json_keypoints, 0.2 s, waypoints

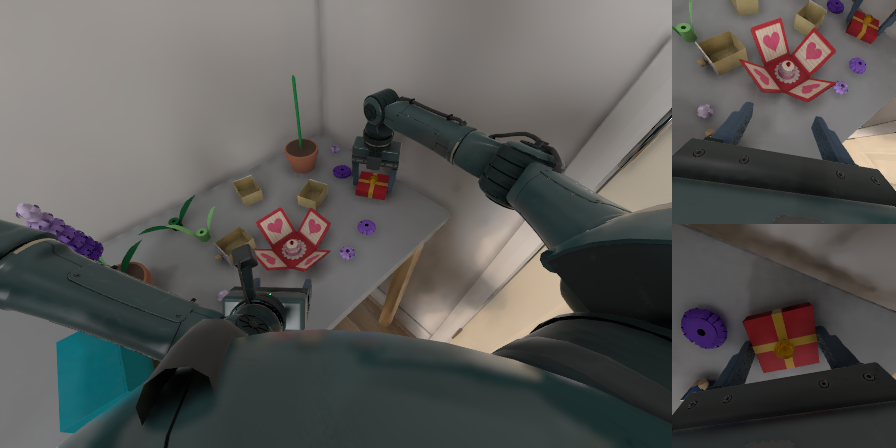R 580 -334 780, 0 -1 -100, -60 -80 1, 82. L 348 -28 832, 66 -29 -69, -40 -92 -1, 80. Base. Camera 101 -29 1273, 60 -25 -77, -38 -92 0
{"right": {"points": [580.3, -332.1, 900.2, 610.8, -292.9, 779.6, 549.6, -374.7, 780.8]}, "left": {"points": [269.0, 6.2, 914.7, 328.1, -74.2, 831.2, 368.5, 17.8, 831.8]}, "base": [0.0, 0.0, 0.000]}

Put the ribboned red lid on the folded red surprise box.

{"right": {"points": [579.9, -332.5, 900.5, 609.5, -294.3, 780.0, 550.2, -373.8, 781.0]}, "left": {"points": [268.9, 6.2, 914.7, 328.0, -74.2, 831.2, 368.5, 17.7, 831.8]}, "base": [0.0, -0.2, 0.000]}
